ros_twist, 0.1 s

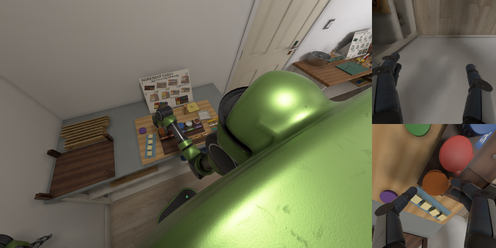R 556 -269 99, -2 0 -100, -98 -22 2, 67, tips 0 -43 146, 12 41 147, -12 41 147. L 407 530 84, 11 8 -99, -86 50 -6, 126, tips 0 75 145, 12 -74 147, -12 -74 147. Base. Head -45 55. Camera 84 -50 871, 40 -40 -82, -70 -71 0

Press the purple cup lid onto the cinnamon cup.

right_twist: {linear: {x: 0.152, y: 0.102, z: 0.001}, angular: {x: -0.04, y: -0.03, z: 0.31}}
right_gripper: {position: 0.068}
right_thumb: {thumb_x: 0.000, thumb_y: 0.000, thumb_z: 0.000}
right_index: {index_x: 0.000, index_y: 0.000, index_z: 0.000}
right_middle: {middle_x: 0.000, middle_y: 0.000, middle_z: 0.000}
left_twist: {linear: {x: 0.000, y: 0.000, z: 0.000}, angular: {x: 0.00, y: 0.00, z: 0.00}}
left_gripper: {position: 0.126}
left_thumb: {thumb_x: 0.000, thumb_y: 0.000, thumb_z: 0.000}
left_index: {index_x: 0.000, index_y: 0.000, index_z: 0.000}
left_middle: {middle_x: 0.000, middle_y: 0.000, middle_z: 0.000}
cmd_vel: {linear: {x: 0.000, y: 0.000}, angular: {z: 0.00}}
head: {pan: 0.00, tilt: 0.00}
